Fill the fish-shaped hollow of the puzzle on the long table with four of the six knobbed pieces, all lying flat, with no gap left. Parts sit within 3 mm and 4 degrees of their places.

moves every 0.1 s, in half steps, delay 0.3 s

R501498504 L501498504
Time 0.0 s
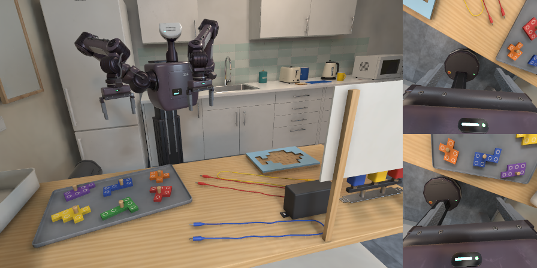C520 R408564489500600500419500442110e361485548 L497564509500600500419500442110e513472589

hold
L500494502
R500500502e499494492 L500488502e499492496
Re496490489 L501484504e499486496
Re496488489 L501482504e499482496
Re496486489 L501478504e499480496
Re496482487 L501472504e499474496
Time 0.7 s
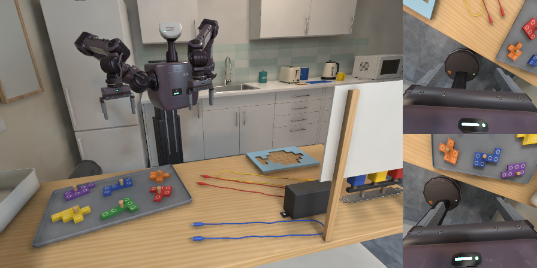C520 R408564488500600500419500442110e361484547 L497561509500600500419500442110e513470589

Re493480485 L501468504e499470494
Re495478483 L500466502e499468494
Re495476483 L500464502e499466494
R501500504e495474483 L501460504e497464496
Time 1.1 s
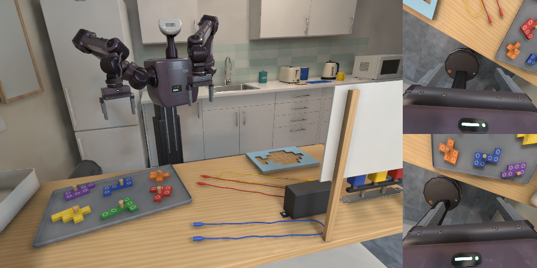C520 R408564488500600500419500442110e359480545 L497557509500600500419500442110e513464589

Re497474480 L501458504e497462496
Re497474480 L501456504e497462496
Re496474478 L501456504e497462496
Re498474478 L501456504e499462496
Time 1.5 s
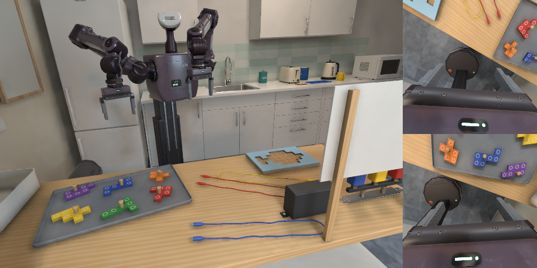C520 R408564488500600501419500442110e358474542 L497548509500600500419500442110e513456589

Re498474478 L500456502e499462496
Re498474478 L500456502e497462496
Re498474478 L501456504e497462496
Re500474478 L501458504e497462496
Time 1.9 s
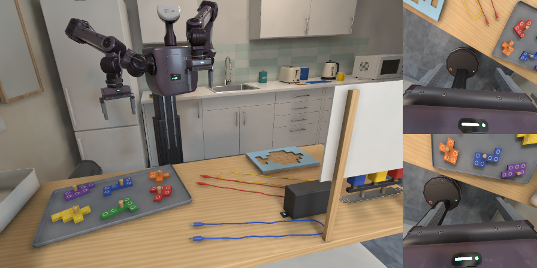C520 R408564489500600501419500442110e357468538 L497539509500600500419500442110e513446589

Re500476478 L501460504e499462494
Re500478476 L501464504e499462494
Re500478476 L501466504e501464492
R500496502e500482480 L501470504e499470494
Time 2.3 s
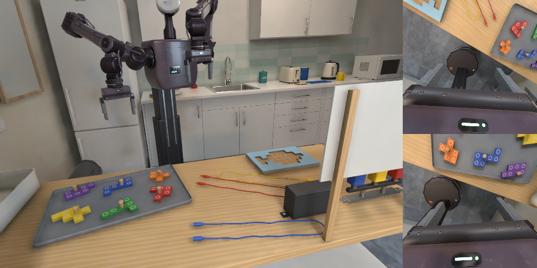C520 R408564489500600501419500441110e357462534 L497529508500600500419500442110e513437589

Re499486484 L501472504e499476496
Re500490488 L501476504e497480496
Re500492488 L501480504e497484496
L501484504e497490494
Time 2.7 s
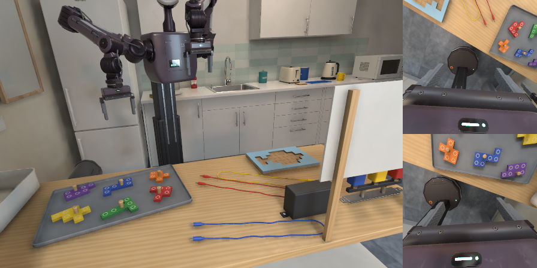C520 R408564488500600501419500442110e357458530 L497523509500600500419500442110e513430589

R501496504 L501490504e499494494
L501494504
hold
hold
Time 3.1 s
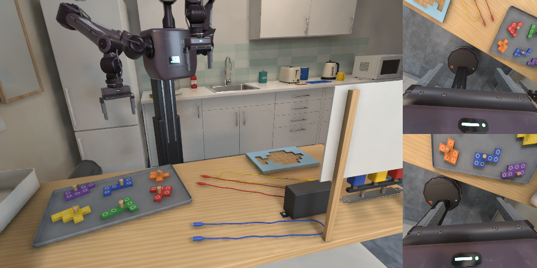C520 R408564488500600500419500442110e357456528 L497519509500600500419500442110e513427589

hold
R482508489500504500460 L505498507
R463520472500508500460 L510498510
R448530458498518500460 L512498512
R439536452498528500500 L512500512
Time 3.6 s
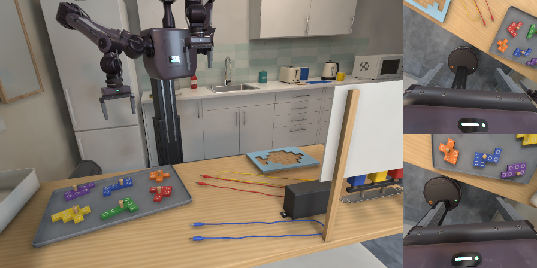C520 R407564488500600500419500442110e357456528 L497519509500600500419500442110e514427589

R434540449498534500460 L513500514
R434540449498536500460 L513498514
R434538449500534500466 L513498514
R434538449500534500500 L513498514
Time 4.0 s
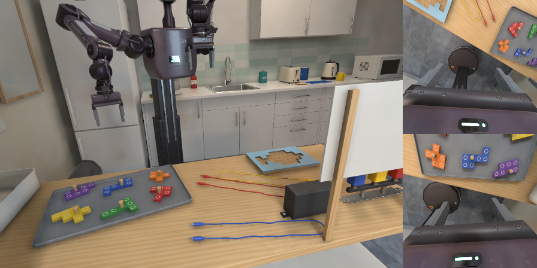C520 R395571478500600500410500456076e356460526 L500519510500600500419500442110e515426591

R434538449498536500500 L514498512
R434538447498536502500 L514498512
R434540447498534502500 L512498512
R438542448498534500500 L512498512
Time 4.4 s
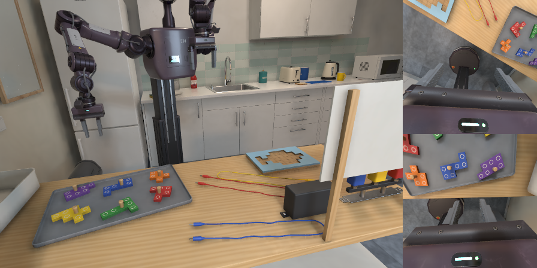C520 R380581466500600501402501482036e356468521 L503519513500600500419500442110e517425593

R446554457498534500500
R456568467498536500500
R473582483500536502500
R489588496500534502500
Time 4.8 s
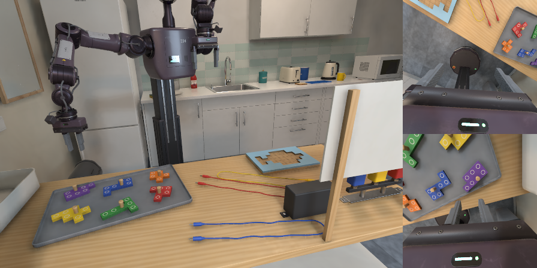C520 R366591453500600500400500508036e356484516 L505518514500600500419500442110e518424594

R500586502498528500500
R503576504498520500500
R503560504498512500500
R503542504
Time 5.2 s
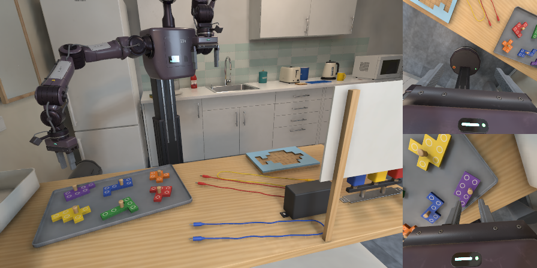C520 R361610449500600501406500534036e359505514 L505519514500600500419500442110e518424594

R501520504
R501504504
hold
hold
